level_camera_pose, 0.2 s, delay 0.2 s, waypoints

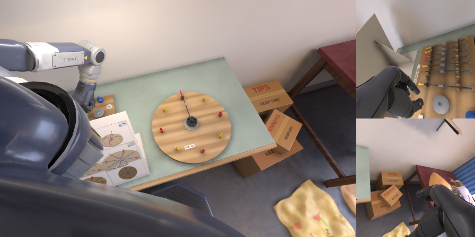R 503 252 64, 0 100 0, 43 0 91, 96, tips 15 -12 123, 21 106 124, 4 106 125, -13 107 122, -28 104 102. L -370 612 381, 0 100 -1, 59 0 81, 2, tips 15 -34 124, 16 -60 126, 6 -44 74, -10 -40 66, -21 -39 59. Base. Head 25 62. Camera 1504, 0 88 47, 100 0 0
R626563266500600500543500591096t500500500i500500500m500500500r500500500l500500500 L408653345500600499559500581002t500500500i500500500m500500500r500500500l500500500 B500500500 E500500

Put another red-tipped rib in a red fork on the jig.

L388656343500600500589500545002i500500499 E499500
